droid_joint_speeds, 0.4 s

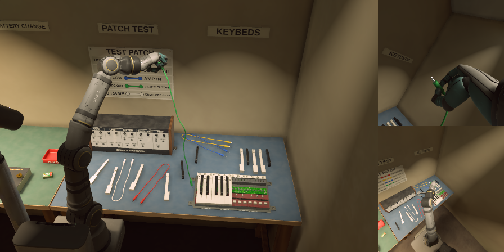R joints 23 -3 -3 53 -38 59 46, 398 -262 669, 52 -48 -71, 18 -75 64, 0, tips 16 29 91, 16 45 91, 5 38 53. Torso joints 571. Base. Camera -767 -438 1244, 81 6 -58, 7 -100 0

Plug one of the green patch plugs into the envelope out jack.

[-0.01, -0.01, 0.01, 0.01, -0.02, 0.01, 0.01, 1.00, 0.000, 0.000, 0.000, 0.000, 0.000, 0.000, 0.000, 0.000, 0.000, 0.000, 0.001, 0.006, 0.000]
